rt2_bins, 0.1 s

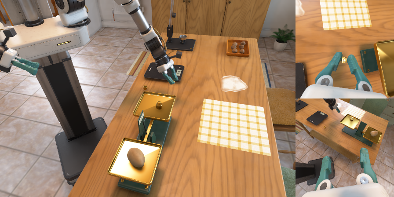R 369 -44 357, 23 73 -64, 96 -6 27, 72. L 443 478 143, 52 23 -82, 39 -92 0, 13. Camera 1091 38 719, -68 32 -66, 47 88 -6

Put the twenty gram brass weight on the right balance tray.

0 128 128 128 128 128 128 0 134 112 134 129 128 117 255
